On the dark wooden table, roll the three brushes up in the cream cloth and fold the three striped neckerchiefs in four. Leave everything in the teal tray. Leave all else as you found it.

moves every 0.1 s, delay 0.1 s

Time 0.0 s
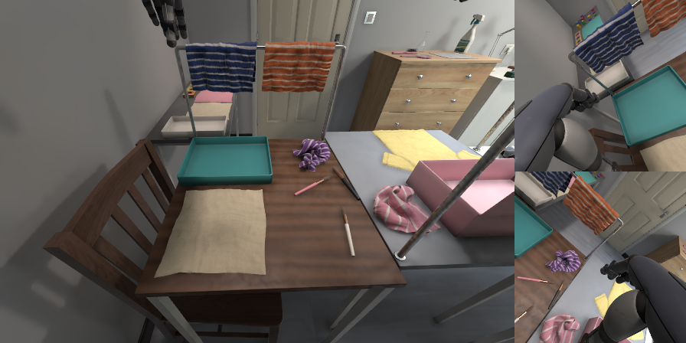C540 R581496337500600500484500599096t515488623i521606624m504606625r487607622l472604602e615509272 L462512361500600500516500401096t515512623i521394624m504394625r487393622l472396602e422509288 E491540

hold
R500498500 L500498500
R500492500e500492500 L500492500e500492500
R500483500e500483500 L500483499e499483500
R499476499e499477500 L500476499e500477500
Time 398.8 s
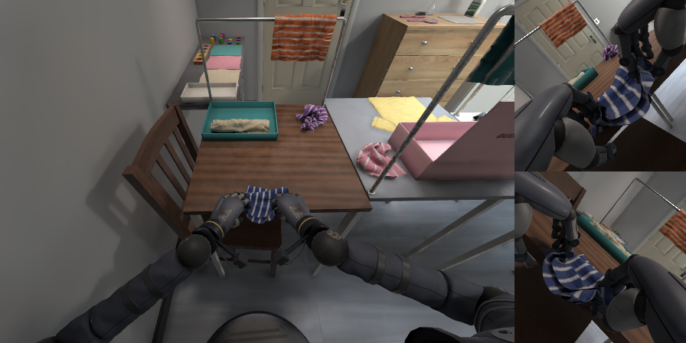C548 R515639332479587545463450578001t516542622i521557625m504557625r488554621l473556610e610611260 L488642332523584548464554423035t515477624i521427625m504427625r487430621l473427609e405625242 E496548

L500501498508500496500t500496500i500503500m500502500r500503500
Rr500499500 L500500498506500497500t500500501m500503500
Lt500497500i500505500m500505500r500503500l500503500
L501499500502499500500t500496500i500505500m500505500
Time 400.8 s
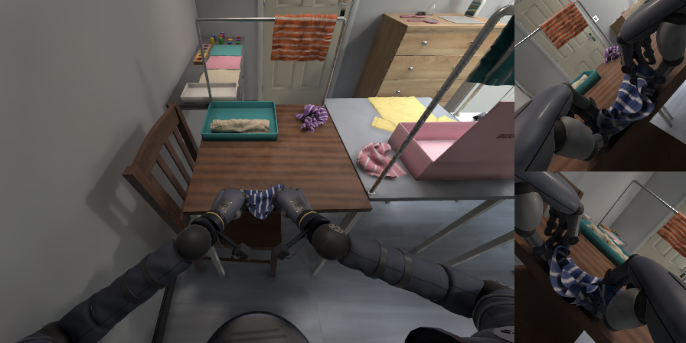C548 R515634333479587545463450579000t516542623i521557625m504557625r488552622l472554610e610610263 L489634333520587545464549421000t516458622i521443625m504444624r488447622l473445609e405624248 E496548

R501483505e502492513 L500483506
R500483505 L499483506
R500483506 L499483507500499500500
R500484510 L500483510
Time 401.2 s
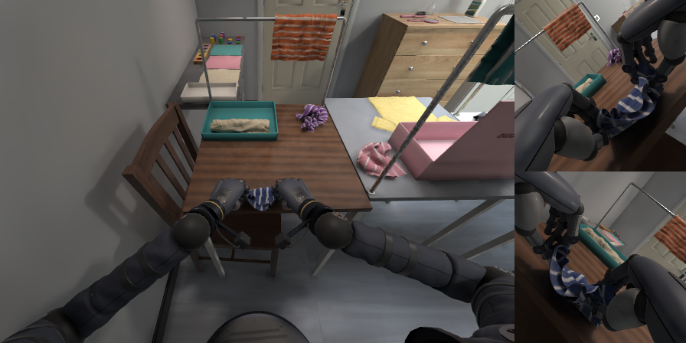C548 R515626336479587544463451579000t516542623i521557625m504557625r488552622l472554610e611607268 L489626335520587544464549420000t516458622i521443625m504444624r488447621l473445609e405623254 E496548

R500484513499499500500 L500484513500499500500
R500484515 L500485515e503493519
R501485516 L500485516500499500500e503492519
R500485516 L499484516500498500500
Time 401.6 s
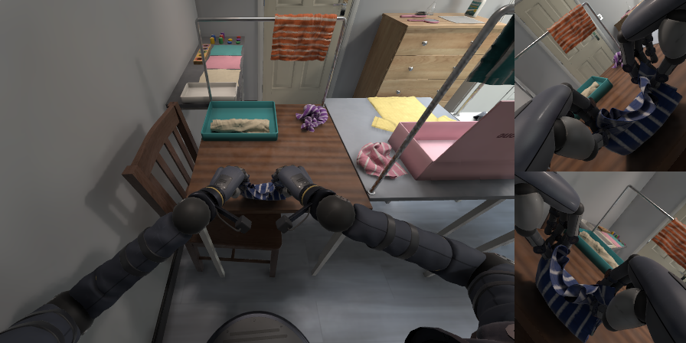C548 R516619341479588543462452579000t516542623i521557625m504557625r488552622l472554610e610604273 L489619341519587545466549420000t516458622i521443625m504444624r488447621l473445609e407621261 E496548

R500484515501499500500 L499484515
R500484515 L500484515500499500500
R501485515500499500500 L500485515500499500500
R501485515 L499485515500499500500
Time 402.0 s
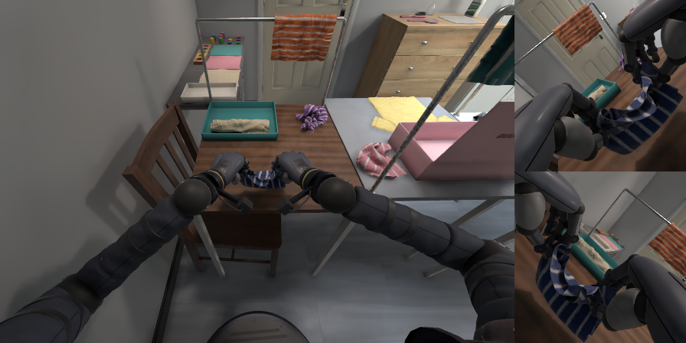C548 R516613348479587544461451578000t516542623i521557625m504557625r488552622l472554610e610601279 L489613348518588545467548419000t516458622i521443625m504444624r488447621l473445609e409618268 E496548

R501484516 L499484515500499500500
R500484515500499500500 L500484515500499500500
R500485516 L500485515500498500500
R500488518 L499488517
